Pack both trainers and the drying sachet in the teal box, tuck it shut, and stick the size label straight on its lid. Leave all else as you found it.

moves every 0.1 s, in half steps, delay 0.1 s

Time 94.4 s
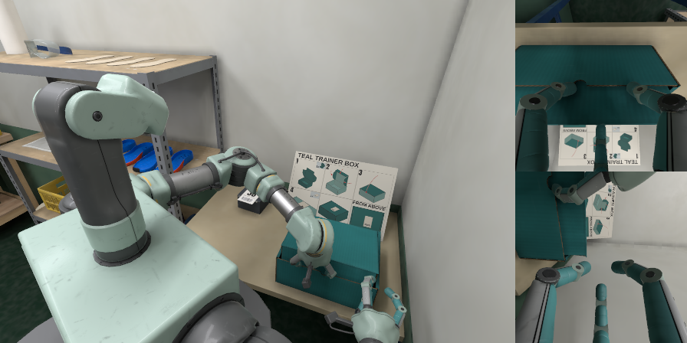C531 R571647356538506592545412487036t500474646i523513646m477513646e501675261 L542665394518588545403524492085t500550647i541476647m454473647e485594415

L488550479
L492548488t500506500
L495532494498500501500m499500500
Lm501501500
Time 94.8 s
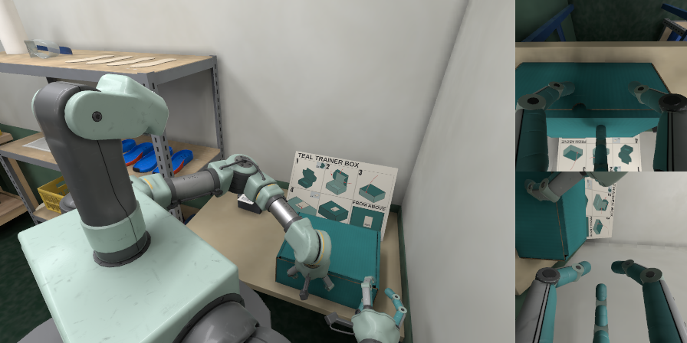C531 R571647356538506592545412487036t500474646i523513646m477513646e501675260 L540673389517589542403522491092t500553647i545474647m452472647e485599414

Lm502502500
Li501500500m503502500
hold
Lm504503500
L496492497t500492500i493504500m508505500
L494478492t500489500i490506500m511506500
L491460487t500488500i490506500m511506500
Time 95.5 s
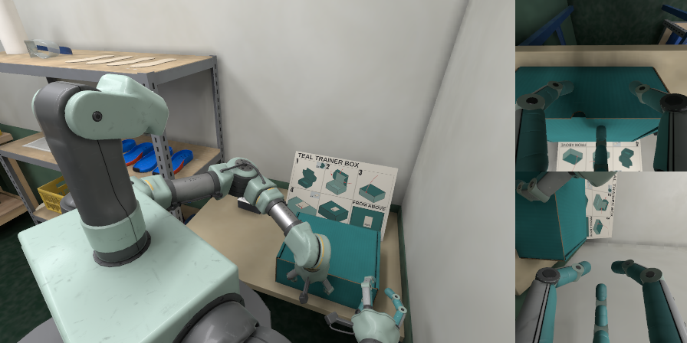C531 R571647356538506592545412487036t500474646i523513646m477513646e501675261 L540675389516589541403522491092t500553647i546474647m451472646e485601414

L489444483t500489500i490506500m511506500
L489432478498502501500t500488500i489506500m510506500
L488428477t500488500i489506500m510506500e504448503
L479424486494508505500t500488500i489506500m510506500
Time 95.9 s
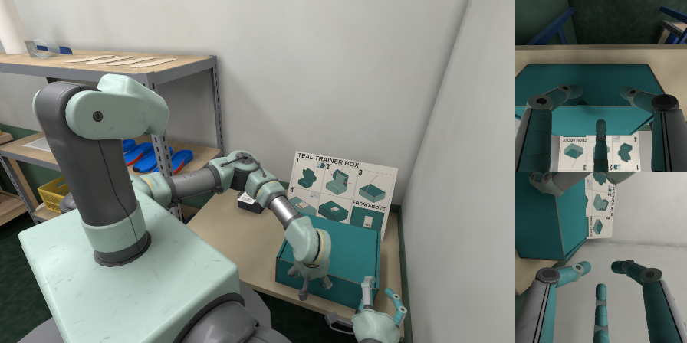C531 R571647356538506592545412487036t500474646i523513646m477513646e501675260 L539668386516590541403522491061t500537647i533481647m464479647e486594414

L466418503487520511500t500489500i490506500m510506500
L451420536487536520500t500495500i495503500m510506500
L435434572493550526500i497502499m502501499e411476582
L424458603504558527500t500493497i491505496m507504497
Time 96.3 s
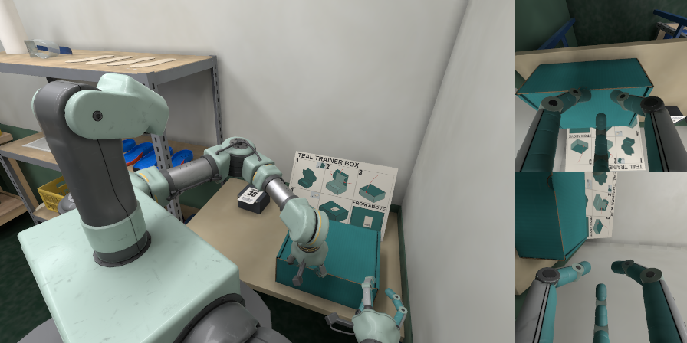C531 R571647356538506592545412487036t500474646i523513646m477513646e501675260 L535655386515593535401517500035t500524647i521488647m476486647e482585418

L418484623518562527500t500498499i497501499m502501499
L418504628529564523500t500494498i493504497m509505498
L421518624537564522500t500491497i489506495m513507495e399540557
L424526618543562519500t500489495i486508493m515508493
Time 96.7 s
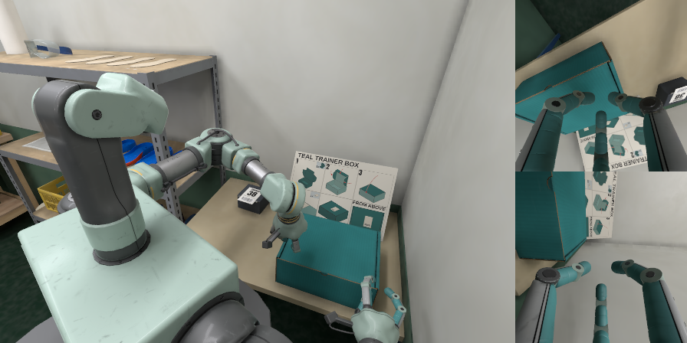C531 R571647356538506592545412487036t500474646i523513646m477513646e501675260 L523651404514592536406501534024t500520645i516491645m481489645e465585432

L428532612545562518500t500506502i507496503m495497503
L432532607546562515500
L435534603546562515500
L435538599546560517500
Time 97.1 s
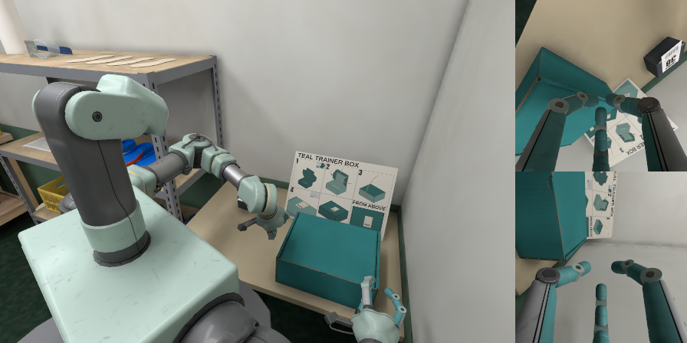C531 R571647356538506592545412487036t500474646i523513646m477513646e501675260 L512655422519585549421483559013t500516644i511494643m488493643e447594440

L436540596549560518500t500501501i502499501
L439540593549560518500
L440540590551560517500
L439540588552558519500
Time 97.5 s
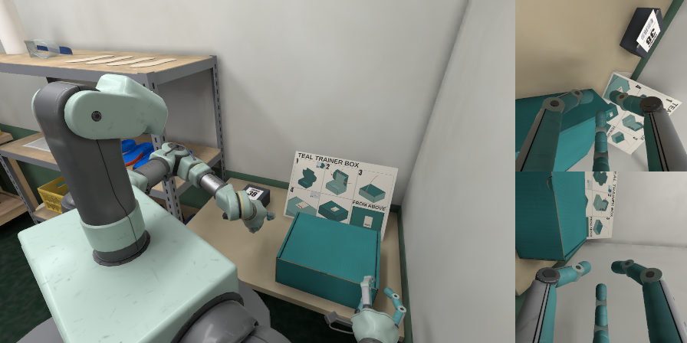C531 R571647356538506592545411487036t500474646i523513646m477513646e501675260 L501662441532571563452455575029t500523647i519489646m481489647e426603443

L439540588553556521500e395498496
L437540589555554522500e405492493
L435540590556550523500e420488493
L430544588559548524500e422502487
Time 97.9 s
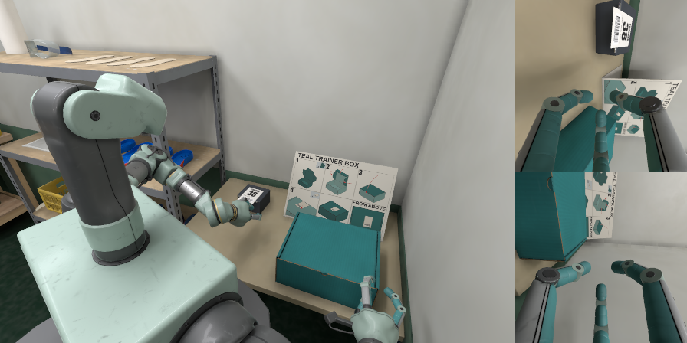C531 R571647356538506592545411487036t500474646i523513646m477513646e501675260 L492669457546556569482430569029t500523647i520489647m481489647e408604442

L427544587559542524500e429518482
L430540579554534523500e439524481
L441532565545524518500e455528482
L459520543531516514500e473524486
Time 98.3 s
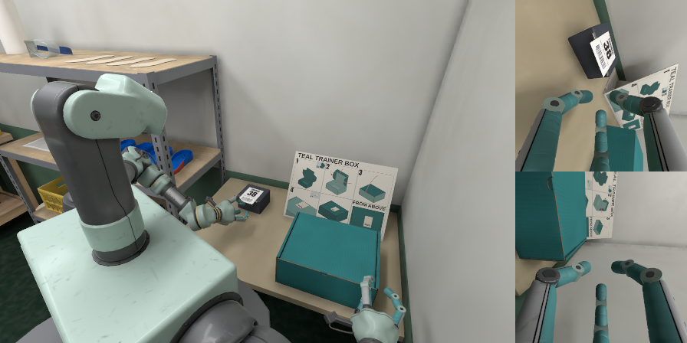C531 R571647356538506592545411487036t500474646i523513646m477513646e501675261 L480676472557540572508411544029t500523647i520489647m481489647e396605440

L478510522
hold
hold
hold
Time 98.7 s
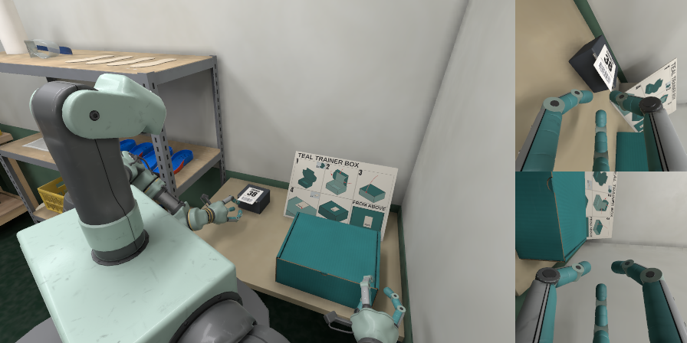C531 R571647356538506592545411487036t500474646i523513646m477513646e501675261 L475679478560534572516406531029t500523647i520489647m481489647e392608438

hold
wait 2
L503496496
L503496496502500499500
hold
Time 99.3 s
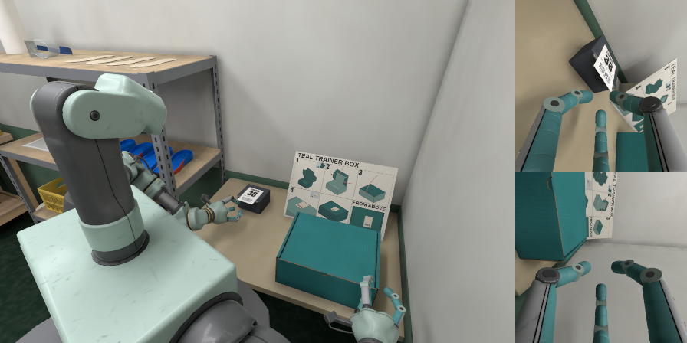C531 R571647356538506592545411487036t500474646i523513646m477513646e501675261 L475679478560534573516406531029t500523647i520489647m481489647e391608438

hold
L501496497
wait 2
L511502517
L520508537
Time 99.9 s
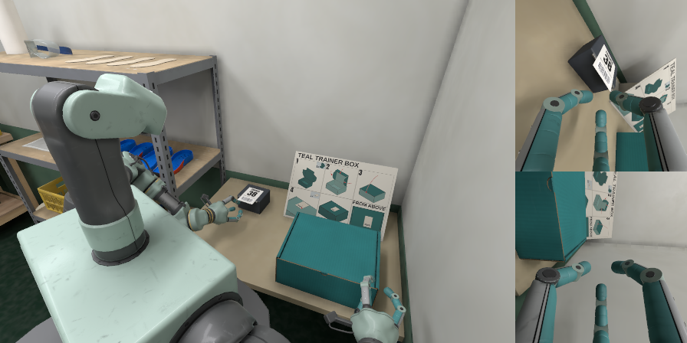C531 R571647356538506592545411487036t500474646i523513646m477513646e501675261 L475679478560533573515406530029t500523647i520489647m481489647e392608438

L528512553500502500500
L531512554
L527508549
L522504540
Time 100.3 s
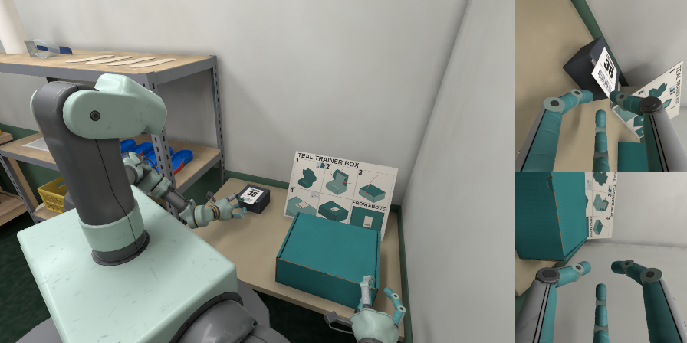C531 R571647356538506592545411487036t500474646i523513646m477513646e501675261 L480682486561533572516406530029t500523647i520489647m481489647e396609439

L517500534
L516498528
L512496519
hold
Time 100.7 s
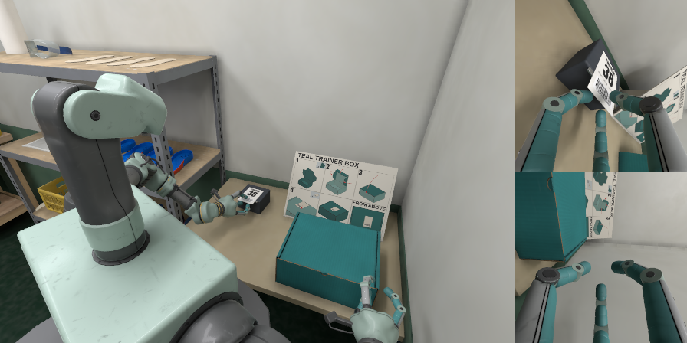C531 R571647356538506592545411487036t500474646i523513646m477513646e501675261 L483682492561533572516406530029t500523647i520489647m481489647e401610440

hold
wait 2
Lt500495500i496502500m504503500
hold
Lt500494500i496503500m504503500
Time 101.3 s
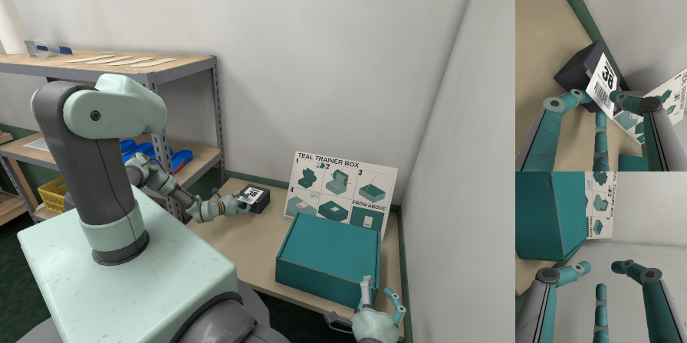C531 R571647356538506592545411487036t500474646i523513646m477513646e501675261 L483682493561533572516406530028t500522647i519489647m481489647e401610440

Lt500494500i496503500m505503500
Lt500495500i496503500
Lt500494500i495502500m505502500
Lt500494500i495502500m505503500
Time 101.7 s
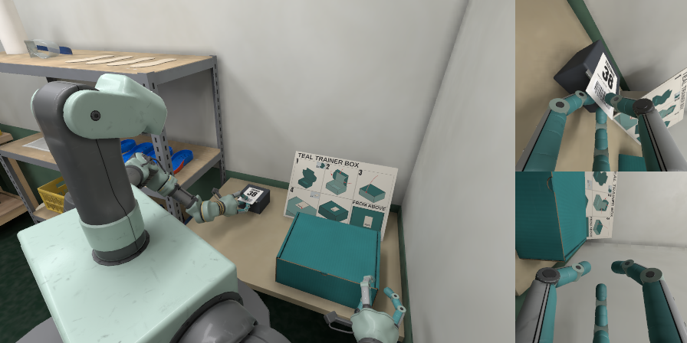C531 R571647356538506592545411487036t500474646i523513646m477513646e501675261 L483682493561533572516406530016t500515647i515492647m486492647e401610440

Lt500494500i495502500m505503500
Li495503500m505503500
Lt500500499i495503500m506504499
Li497502500
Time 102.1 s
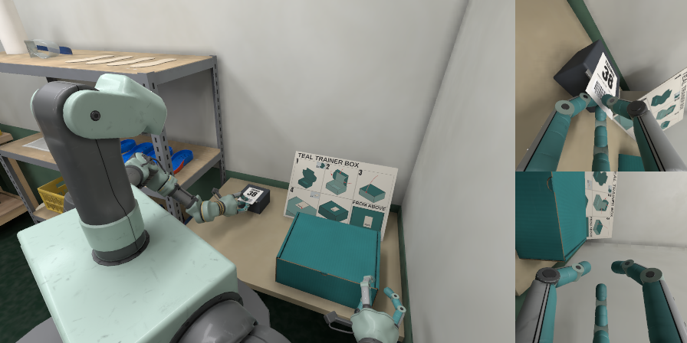C531 R571647356538506592545411487036t500474646i523513646m477513646e501675261 L483682493561533572516406530004t500509648i509494647m491494648e401610440

Lt500493497i495503497m506504496
Lt500488495i490506493m510507492
Lt500485493i487508490m514509489
L498496492
